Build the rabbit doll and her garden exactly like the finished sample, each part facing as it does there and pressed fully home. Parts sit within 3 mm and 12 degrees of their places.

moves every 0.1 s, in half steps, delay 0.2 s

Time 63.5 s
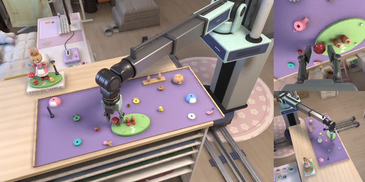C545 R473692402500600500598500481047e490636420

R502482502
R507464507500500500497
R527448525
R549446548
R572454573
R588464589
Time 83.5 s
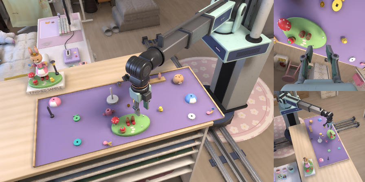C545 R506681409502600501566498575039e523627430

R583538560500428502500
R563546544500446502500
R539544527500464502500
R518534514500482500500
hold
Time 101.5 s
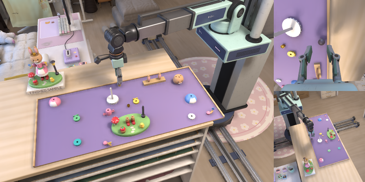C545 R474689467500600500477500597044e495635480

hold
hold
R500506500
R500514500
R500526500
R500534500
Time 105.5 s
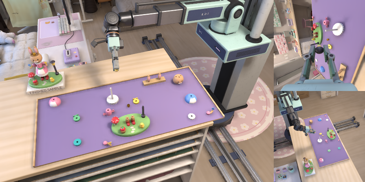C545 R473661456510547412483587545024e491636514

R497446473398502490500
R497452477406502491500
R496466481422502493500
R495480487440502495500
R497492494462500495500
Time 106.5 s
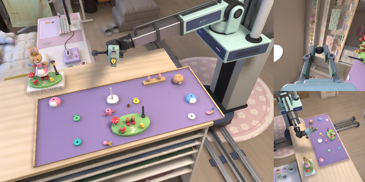C545 R473649450510467406491594466024e490665512

hold
R507492491512500499500
R515486480527498497500
R529486461549498494500
R538494448570498490500
R548508439586500488500
R550516434594502487500
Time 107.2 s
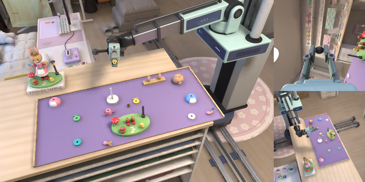C545 R476648446511482402494598481024e494654510

R553522432598506486500
R553528432600510488500
R552532434602512488500
R552536436602514490500
R550540436602518492500
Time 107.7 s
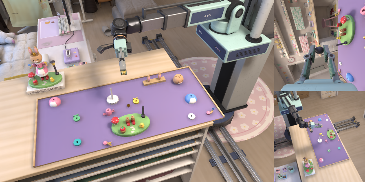C545 R486651432510544411503590544024e503627492

R550544438599520494500
R550550438599522498500
R550556439597522502500
R547566443590522503500
R542574451578518505500
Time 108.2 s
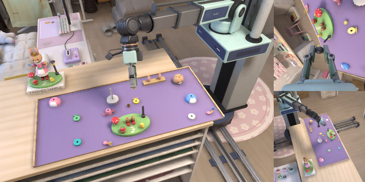C545 R497660419505591458514541590024e513613455

R528574465556514505500
R517564480534508502500
R507542493
hold
R502508498
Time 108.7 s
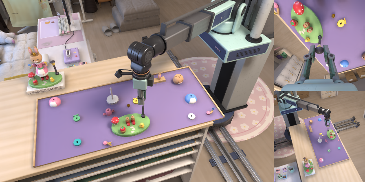C545 R503674411500600500524500597024e519621430

hold
hold
hold
R500502500
R500502500500498500500
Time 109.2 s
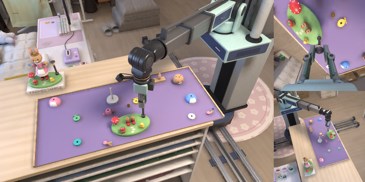C545 R504676411500600501524499597024e519622430

R500506500
R500508500
R500510500
R500512500
hold
hold
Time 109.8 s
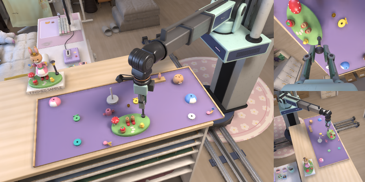C545 R504677411500600501523499597024e519623430

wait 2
R500504500
R500506500
R500508500
R500510500
R500512500
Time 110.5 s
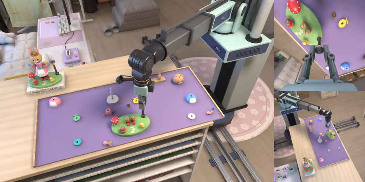C545 R504678411500600501523499597024e519624430

R500514500
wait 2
R500508498
R500504498
R500502498
R500500500500500500513
hold
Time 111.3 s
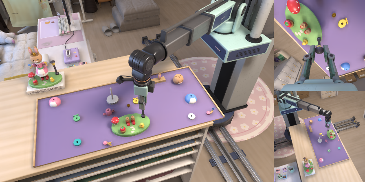C545 R504678411500600501523499597024e519625430

hold
R500498500
hold
hold
hold
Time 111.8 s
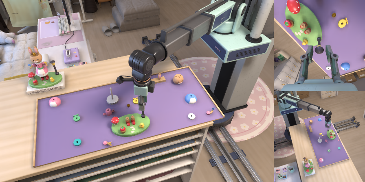C545 R504678411500600501523499597037e519624430

R500484500
R498470502500498500488
R484458512498492500500
R467458526498484500500
R442464545498470500500
R422474563500458500500
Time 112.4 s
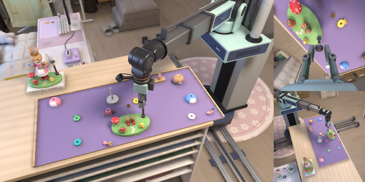C545 R503674412500600501521499598025e518620431

R406484575500450500500
R400492581500448500500
R397500582500446500500
R397508582500446500500
R402518579500448500500
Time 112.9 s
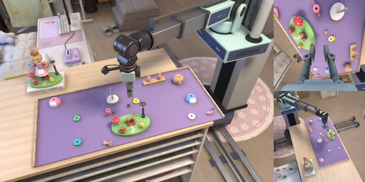C545 R486669425500600500492500600025e502617443

R411524572500454502500
R431530556500464502500
R453532539500476502500
R473524521500486500500
hold
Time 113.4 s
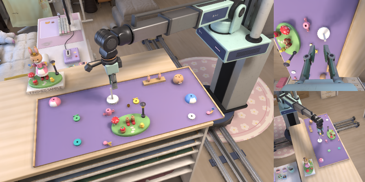C545 R468673439500600500461500592025e487621455

R496504503
hold
hold
R500510500
R500520500
R500536500
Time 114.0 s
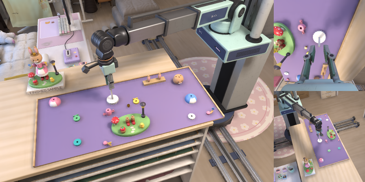C545 R466676441500600500457500590025e486622456

R500548500
R500560500
R500566500
R500568500
R500566500
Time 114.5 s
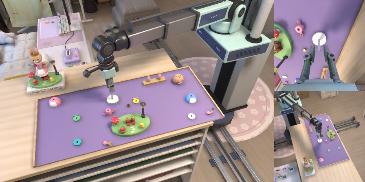C545 R466684441500600500457500590025e486631456

R500556500
R500546500
R500532500
R500518500
R500510500
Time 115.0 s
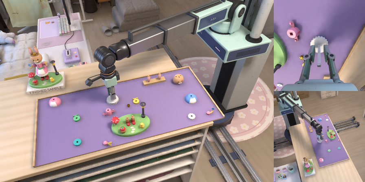C545 R466696441500600500457500590025e486640456

hold
R500502500500500500475
hold
hold
hold
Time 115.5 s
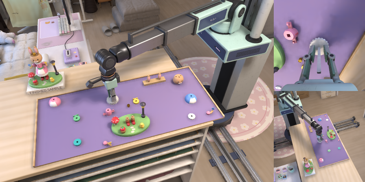C545 R466697441500600500457500590025e486641456

hold
hold
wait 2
R500482500
R502458500498500502500
R504424497487500505500
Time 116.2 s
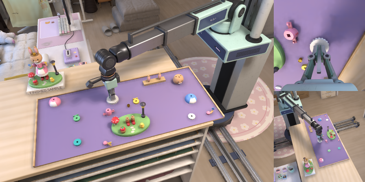C545 R466697441500600500457500590006e486641456

R509398491473500507500
R514384486452500510500
R520380480434500516500
R525386477417500518500
R527392473407500521500
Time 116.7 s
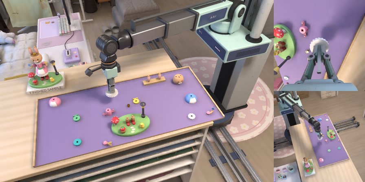C545 R468679439495598479457517589006e491626465

R527402473403500523500
R527410473398500524500
R529416473396500526500
R529422475396500526500
R529428477400502524500
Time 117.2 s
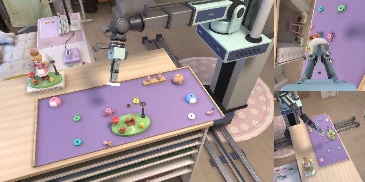C545 R474659433484563424450561562006e504627489

R524440483407502521500
R518456488423502517500
R513474493440502513500
R506486497463502508500
R504496498
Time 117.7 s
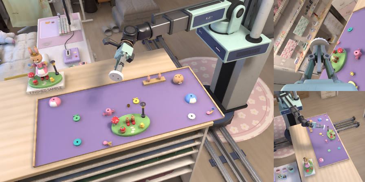C545 R479648429478508403441578519006e513644497

hold
hold
hold
hold
R503498492512500497500
R506500483525500491500
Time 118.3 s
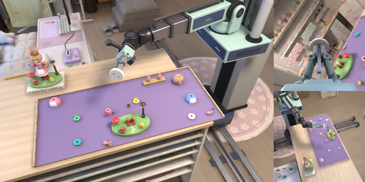C545 R479647429478499403440579513006e514647497

R510506469546500483500
R513516459563502477500
R516528450578502473500
R518538448586506470500
R518546448592508469500
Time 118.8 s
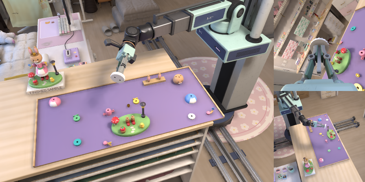C545 R482649423480531407448577537006e514634489

R516552450594510469500
R516556450594510471500
R516562452594512471500
R518570452594512473500
R518578454592512475500
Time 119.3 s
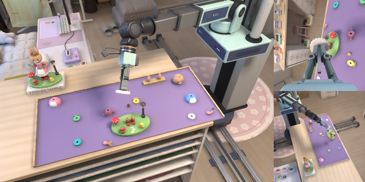C545 R485658413487579440462552577006e511617460

R517588458581510480500
R514592465566508484500
R511584477544504489500
R508570487525502493500
R502544496
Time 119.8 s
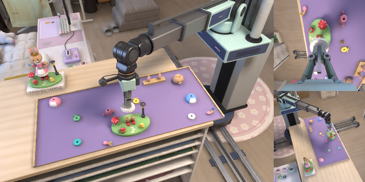C545 R489675405498600492473507596006e506623426

hold
hold
hold
hold
R500502498
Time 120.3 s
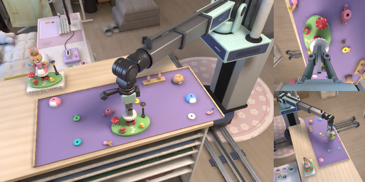C545 R489682404500600499474501597006e506628423

R500504498
R500508498
R500510498
R500512498
R500514500
R500516500
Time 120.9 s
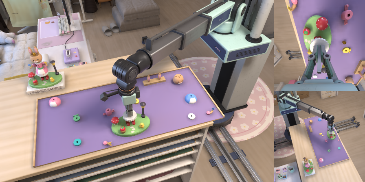C545 R489683404500600500474500597006e506629423

R500516498
hold
hold
hold
hold
R502500498500500500512
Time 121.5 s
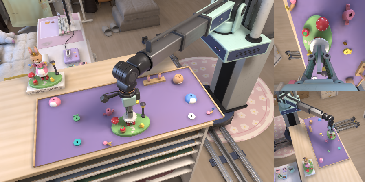C545 R489685404500600500474500597006e505631422

hold
R500500500
hold
R500496502
R500480500
R500456500
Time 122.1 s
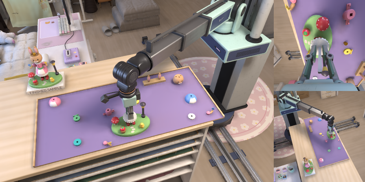C545 R489685403500600500474500597018e506631422

R500424500
R500402500
R496398502
R487410505500502500500
R460434515500506502500
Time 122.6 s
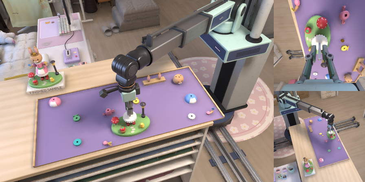C545 R489674404500600500474500597018e506618422

R428456528502512504500
R396476540501518506500
R375492549501520506540
R365504552501522506540
R360512556501522506540
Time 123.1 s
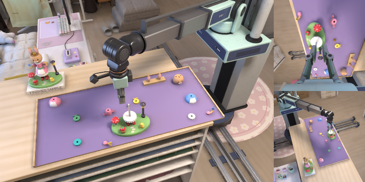C545 R478662408498600500481500598018e494610426

R358516555501522508540
R359520553501522508536
R361522554501522508500
R361526554501522508500
R363532554501522508500
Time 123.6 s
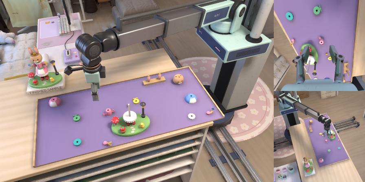C545 R450665418493600501496498600069e470613434

R363536554501522508500
R363542554501522508500
R365544552499522508500
R367552552499522510500
R373562549499520508500
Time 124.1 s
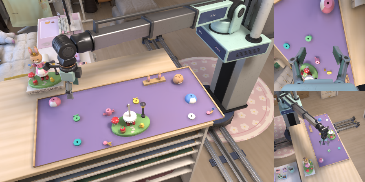C545 R422672429489599503511498599077e447619442

R384572544499518508500
R399578538499516506500
R428576530
R456564517500506504500
R479542510
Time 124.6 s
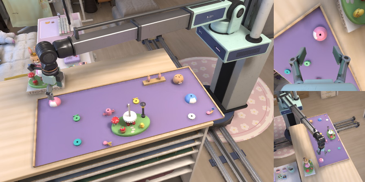C545 R398685438485599504524500597077e428632448

hold
hold
hold
hold
R502508500
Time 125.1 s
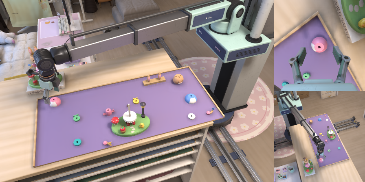C545 R394692439483599504526500597077e426637449

R502516500
R500530500
R500538500
R500540500
R500534500
R500524500
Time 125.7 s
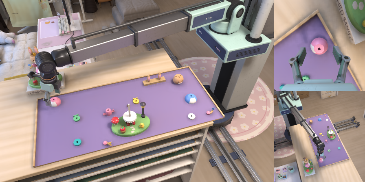C545 R394697439483599504526500597077e426641449

R500516500
hold
hold
R500502500500500500460
R500500500500500500460
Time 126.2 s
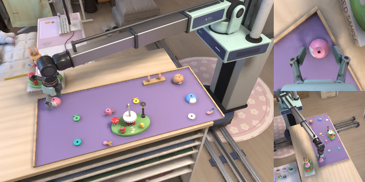C545 R394700439483599504526500597077e426644449

R500500500500500500460
R500500500500500500460
R500502500500500500490
R500500500500500500490
R500500500500500500490
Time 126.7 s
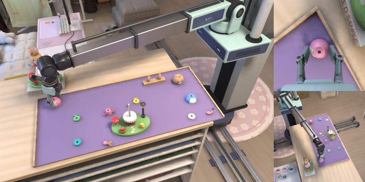C545 R395700439483599504526500597056e426644449

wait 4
R500482500
R502462498
R517434492
R538414484500498500500
R565406476500494500500
R586408468500492500500
R603418462500490500500
